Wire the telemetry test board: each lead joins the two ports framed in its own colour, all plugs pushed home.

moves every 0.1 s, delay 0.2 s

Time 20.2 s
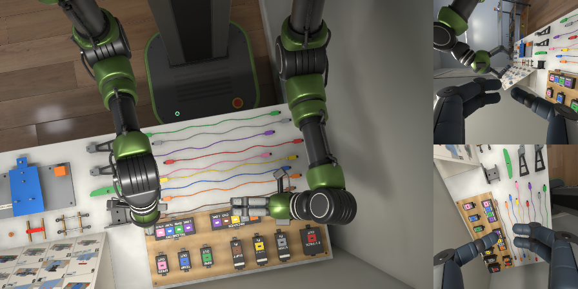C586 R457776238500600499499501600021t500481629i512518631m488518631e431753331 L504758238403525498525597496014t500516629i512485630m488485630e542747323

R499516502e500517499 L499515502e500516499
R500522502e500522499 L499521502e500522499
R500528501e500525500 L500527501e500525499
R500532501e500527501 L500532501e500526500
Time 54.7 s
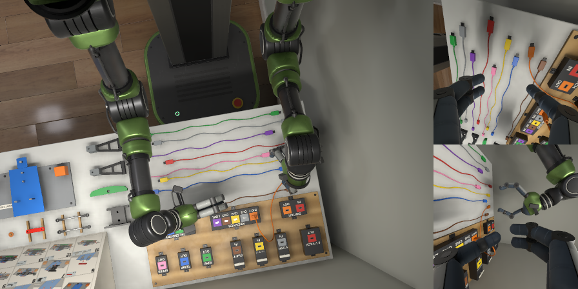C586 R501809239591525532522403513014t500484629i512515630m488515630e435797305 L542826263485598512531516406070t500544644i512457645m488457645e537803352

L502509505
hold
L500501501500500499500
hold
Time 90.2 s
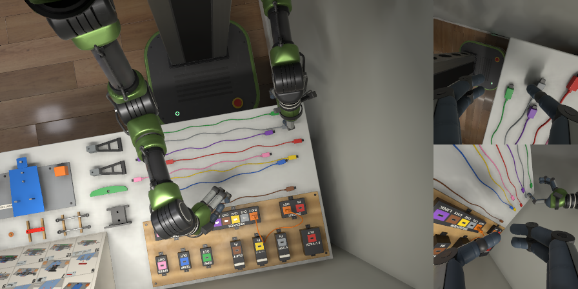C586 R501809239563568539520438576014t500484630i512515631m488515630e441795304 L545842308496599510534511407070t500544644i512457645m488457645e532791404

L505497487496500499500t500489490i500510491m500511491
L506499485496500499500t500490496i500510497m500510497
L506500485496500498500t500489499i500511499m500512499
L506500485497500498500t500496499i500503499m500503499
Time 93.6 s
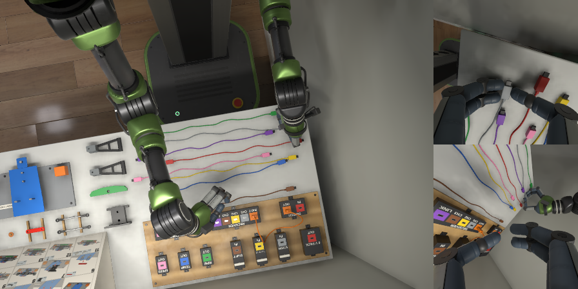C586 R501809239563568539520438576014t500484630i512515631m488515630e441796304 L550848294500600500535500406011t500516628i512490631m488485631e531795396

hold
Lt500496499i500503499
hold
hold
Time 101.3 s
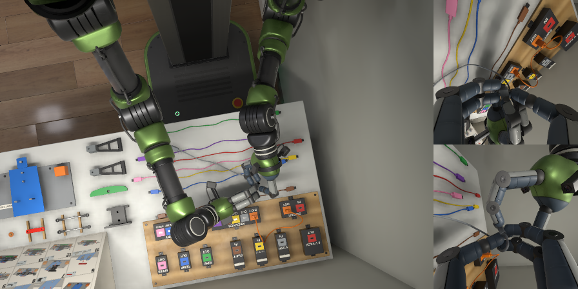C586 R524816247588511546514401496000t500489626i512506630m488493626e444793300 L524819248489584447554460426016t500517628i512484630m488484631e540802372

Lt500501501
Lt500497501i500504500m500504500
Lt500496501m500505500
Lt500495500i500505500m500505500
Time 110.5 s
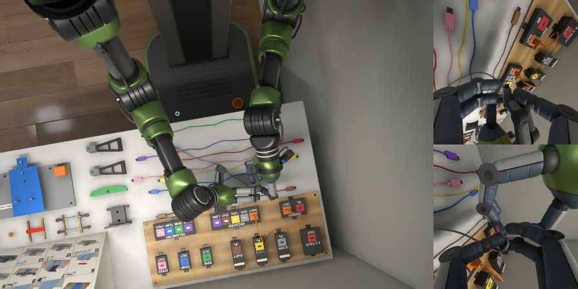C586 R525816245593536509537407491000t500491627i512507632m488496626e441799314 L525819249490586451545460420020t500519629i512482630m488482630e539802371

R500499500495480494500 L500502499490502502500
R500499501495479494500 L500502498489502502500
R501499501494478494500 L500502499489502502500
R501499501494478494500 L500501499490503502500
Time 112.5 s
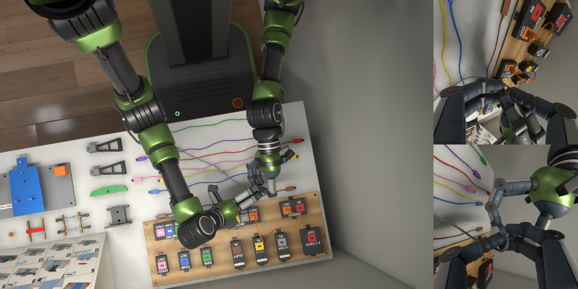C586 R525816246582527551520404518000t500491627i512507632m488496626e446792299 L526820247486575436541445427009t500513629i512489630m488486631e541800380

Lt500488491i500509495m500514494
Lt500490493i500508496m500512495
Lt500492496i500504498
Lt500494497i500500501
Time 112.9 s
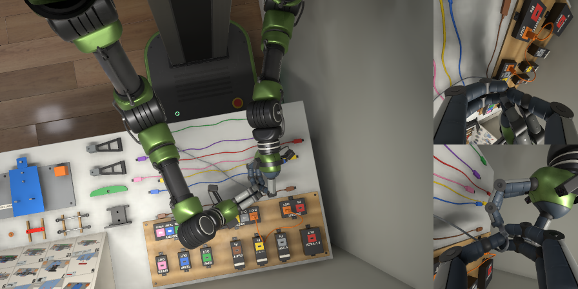C586 R525816246582527551520404518000t500491627i512507632m488496627e446792299 L526820247486575436541445427001t500509626i512495627m488488630e541800380

Lt500495498i500498502m500510495
Lt500496498i500497502m500509496
Lt500497499m500508497
Lt500498499i500497501
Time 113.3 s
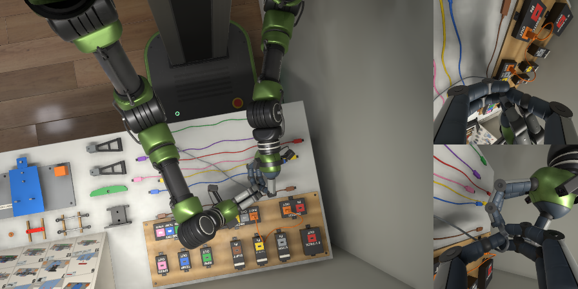C586 R525816246582527551520404518000t500491627i512507632m488496627e446792299 L526820247486575436541445427000t500509627i512496627m488488631e541800380

Li500498501
Lt500498499m500507496
hold
Lt500498499
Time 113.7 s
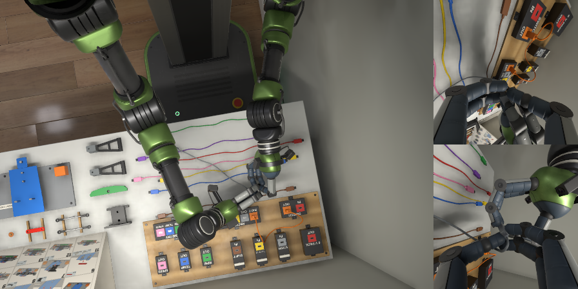C586 R525816246582527551520404518000t500491627i512507632m488496627e446792299 L526820247486575436541445427002t500510628i512494628m488488631e541800380

hold
hold
hold
Rt500509495i500488493m500499499
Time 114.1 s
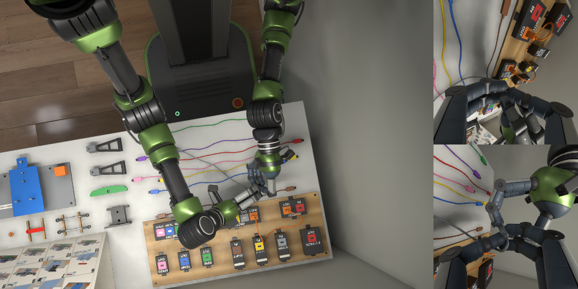C586 R525816246582527551520404518000t500491627i512507632m488496627e446792299 L526820247486575436541445427003t500511628i512494629m488488631e541800380

Rt500503499i500496496m500507502 Lt500497498i500501499m500507496
Rt500496502i500504498m500515504 Lt500496498m500508496
Rt500493503i500507499m500517504
Rt500493502i500508499 Li500501500
Rt500494502
Rt500498500i500502500 Lt500497499i500500501
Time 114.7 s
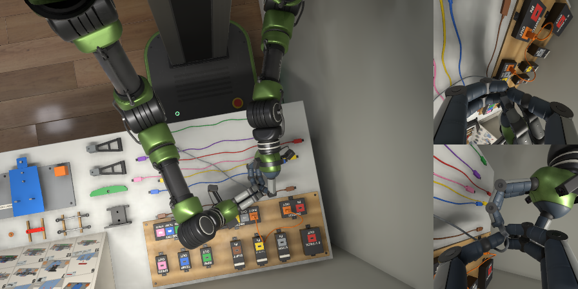C586 R525816246582527551520404518003t500488629i512510631m488507630e446792299 L526820247486575436541445427002t500510628i512494628m488488631e541800380

Lm500507496
Rt500501500
Rt500501500m500501500 Lt500497499
hold
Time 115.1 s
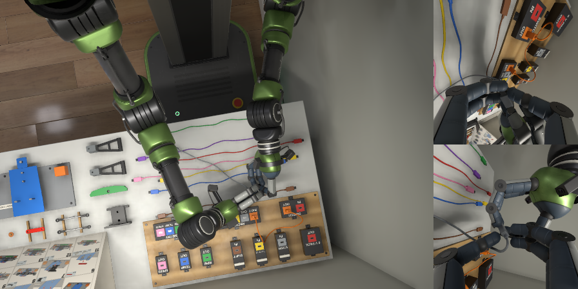C586 R525816246582527551520404518014t500484630i512515631m488514631e446792299 L526820247486575436541445427003t500511628i512494629m488488631e540800380

hold
R499500501501505497500m500501500 Lt500499499i500499500m500505497
R498501501502510495500 Lt500499500i500498501
R497502502502516492500
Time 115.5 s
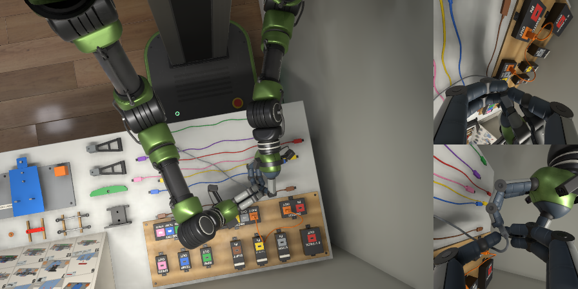C586 R525816246582527551520404518013t500484630i512515631m488514630e446792299 L526820247486575436541445427003t500511629i512494629m488488631e541800380

R496501502502518490500
R496501502503518490500
R496500501503517491500 Lt500497499
R497500500502512493500 Lm500504498
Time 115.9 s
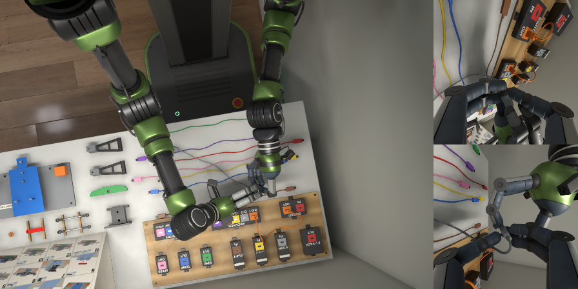C586 R525817246590519538515402514013t500484630i512515631m488515631e442796306 L526820247486575436541445427005t500512629i512492630m488489630e541800380

hold
hold
R500499501500500500500t500504500i500496500m500496500
Rt500505500i500495500m500495500
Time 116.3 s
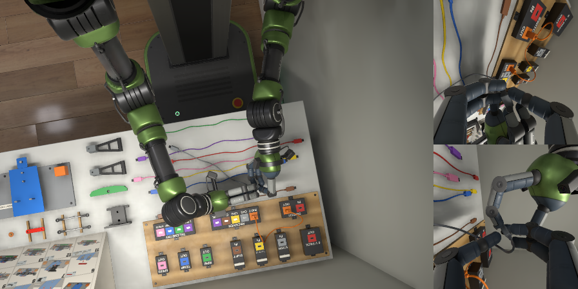C586 R524817246596510524508401509013t500484630i512515631m488515631e438799313 L525820247486575436541445427004t500512629i512492630m488488630e540800380

Rt500505500i500495500m500495500
Rt500505500i500495500m500495500 Lt500498499
Rt500505500i500495500m500495500
Rt500501500i500500499m500495500
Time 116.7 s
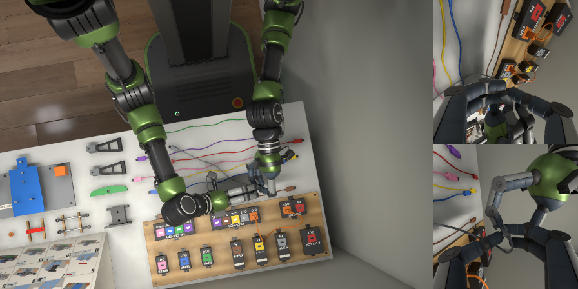C586 R524817246596510524508401509005t500489630i512511631m488511631e438799313 L526820247486575436541445427004t500512629i512492630m488488630e540800380

Rt500505496i500496497m500497498
Rt500515488i500488492m500491493
Rt500522480i500480487m500485488
Rt500519484i500482489m500488492
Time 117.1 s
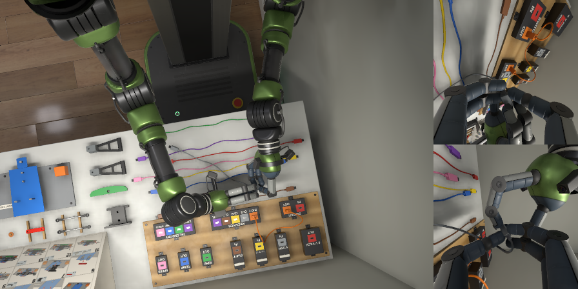C586 R524817246596510524508401509000t500491630i512510631m488506631e438799313 L526820247486575436541445427004t500512629i512492630m488488631e540800380

Rt500515489m500492496 Lm500504499
Rt500515489 Lt500497498i500501500m500504499
Rm500493496 Lt500496497i500501499
Rt500516488i500480487 Lt500495497i500502499m500505498
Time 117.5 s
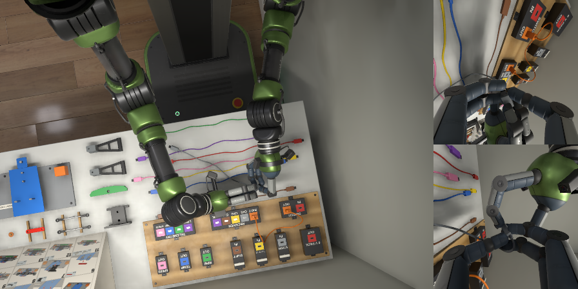C586 R524817246596510524508401509000t500495626i512511632m488500626e438799313 L526820247486575436541445427004t500512629i512492630m488489630e541800380

Rt500517487 Lt500495497m500506498
Rt500518485i500478485m500492494 Lt500494496i500502498m500507497
Rt500520483i500476483m500490493
Rt500521482i500475482m500489492 Lt500494497
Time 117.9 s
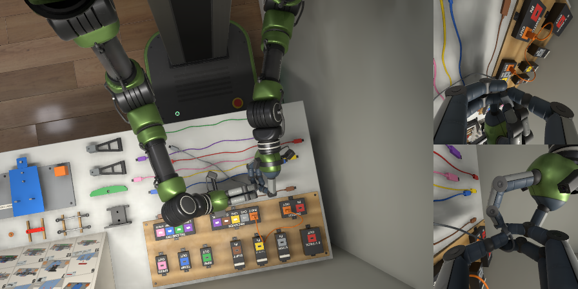C586 R524817246596510524508401509000t500495626i512511632m488500626e438799313 L526820247486575436541445427003t500511629i512494629m488489630e540800380

Lt500496498i500501500m500504498
Lt500499500i500500501m500501500
Ri500474481 Lt500501500i500498501m500499500
Lt500503500i500497500m500498500
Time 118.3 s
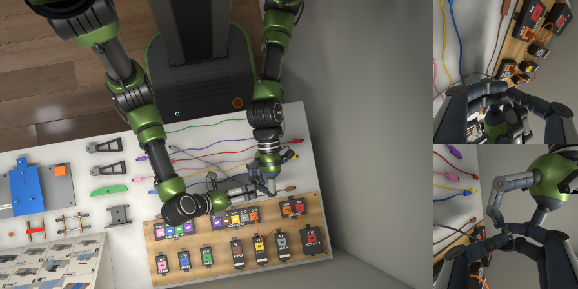C586 R524817246596510524508401509000t500496626i512512633m488499625e438799313 L526820247486575436541445427002t500511628i512495628m488489630e540800380

Lt500504500i500495500m500497500
Lt500506500i500492500m500495500
Lt500507500i500490501m500494500
Lt500504501i500492502m500496501
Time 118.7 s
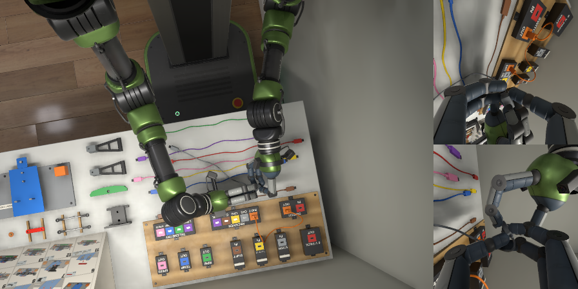C586 R524817246596510524508401509000t500497625i512512633m488499625e438799313 L526820247486575436541445427007t500514629i512492628m488487630e540800380

R499500501
hold
L500499502i500498501
L502497505500498501500
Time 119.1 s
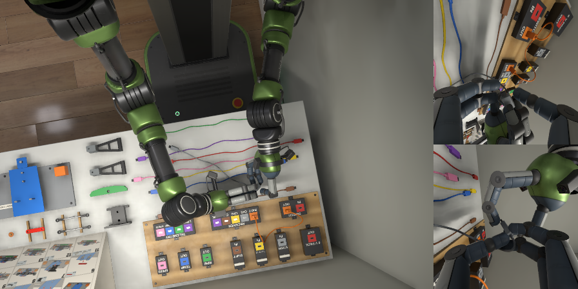C586 R524817246596510524508401509000t500497625i512512633m488499625e438799313 L526820247486575436541445427020t500519629i512483630m488481631e541800380

L504495511500495503500
R499500499498499501500 L508491520501490507500
R499500497495497503500 L510488525503487510500t500499500i500501500m500501500
R498500492490494506500 L507488523507487513500t500494497i500505498m500505498
R497500488486491508500 L502490516510489514500t500498500i500501500m500501500
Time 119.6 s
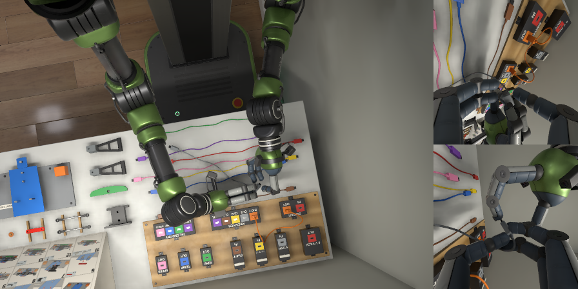C586 R524817246596511525508401509000t500497625i512512633m488499625e438799313 L527819250487575435546447429021t500519630i512481631m488481631e541800383

R496499485483489509500 L496492508513492516500t500492496i500506498m500507497
R496500484482489510500 L493494503515495517500t500500501i500500501m500501500
R496500484482489510500 L491494500516496518500t500494497i500505498m500505498
R496500485482489510500 L491495500516497517500t500503502i500499501m500499501
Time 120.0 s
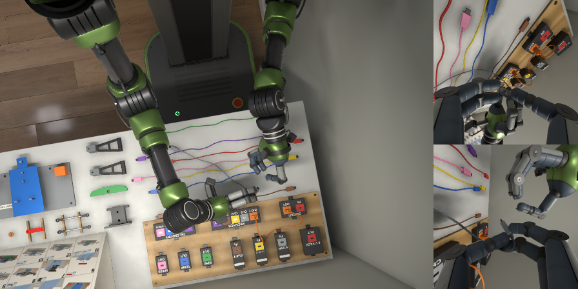C586 R523817242593522531514404524000t500497625i512512633m488499625e441797308 L528816256483579441563462432014t500516628i512484630m488484630e541799384

R496500486482488510500 L491495500516496517500
R496500485481488511500 L491495500516496518500
R496500485481489511500 L491495500516496518500
R496500485481489510500 L491496499516496518500
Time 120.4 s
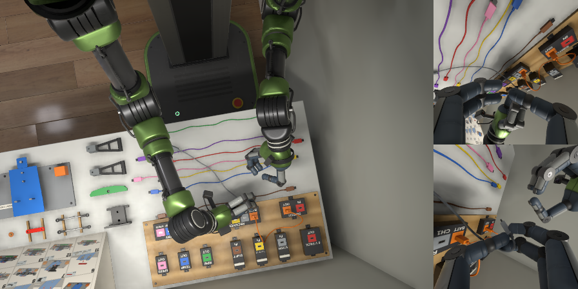C586 R521818237585539536520413546000t500497625i512512633m488499625e444795303 L525814256468583454571489431011t500514628i512486630m488486630e538802374

R496500486482489510500 L491496499516496517500
R496500486482489510500 L492496499516496518500
R496500486482489511500 L492496500516496518500
R496500486482489510500 L492496500516496518500
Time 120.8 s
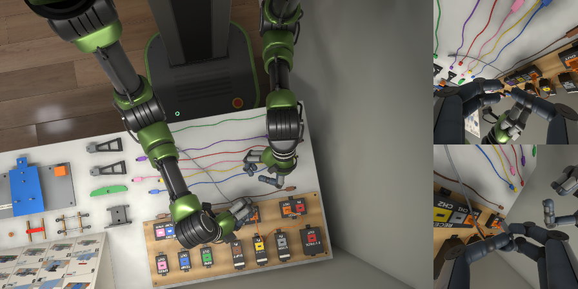C586 R520819231574556537522428566000t500497625i512512633m488499625e446792299 L522813256453582467574517435014t500516629i512485630m488485630e537803363

R497502487482489510500 L491496500516497517500
R497506488485491508500 L491496500516497517500
R497515492489493506500 L491496500516496518500
R498523496 L491496500516496518500
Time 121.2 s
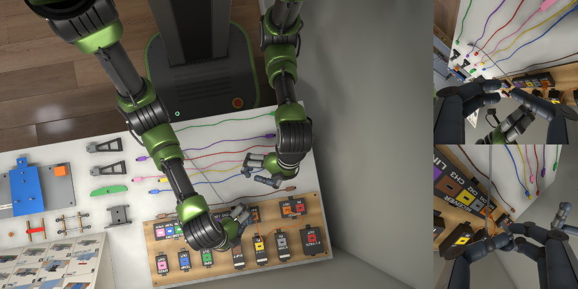C586 R519820226562572532519447582000t500497625i512512633m488499625e449791298 L519812256437575479570544444014t500516629i512485630m488485630e537803354

R499529499497498502500 L491497500516496518500
R500529501 L491497500516496518500
R500523501499500500500 L491497500516496518500
R499515501 L491497500516496517500
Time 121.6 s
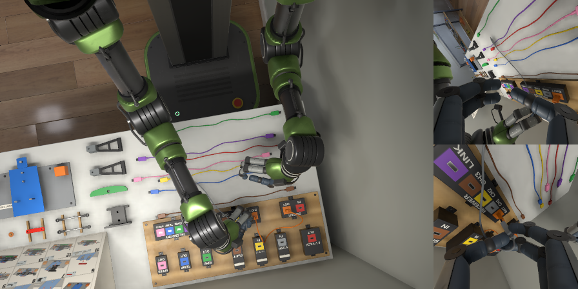C586 R518826224556578528517456588000t500497625i512512633m488499625e450791298 L515811256423563489561567458014t500516629i512485630m488485630e538802346

R499508501 L492497500515496516500
L492498500513497514500
L494498500509498511500
L496499501505499507500
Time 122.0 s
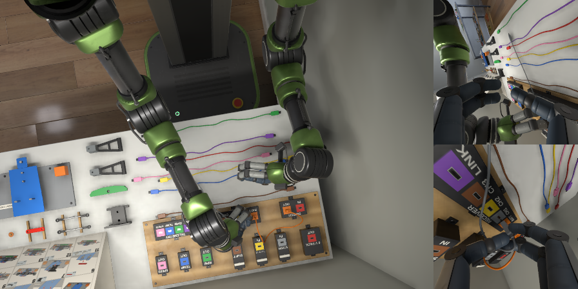C586 R518833224556578528517456588000t500497625i512512633m488499625e449792299 L512809256412547495547585474014t500516629i512485630m488485630e540801342

L498499501
hold
hold
hold
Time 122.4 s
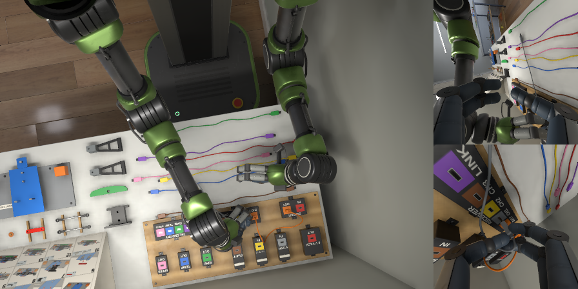C586 R518833224556578528517457588000t500497625i512512633m488499625e449792300 L511809256408538497538591483014t500516629i512485630m488485630e540801340

hold
hold
R498501500499497497500
R497503500499494495500
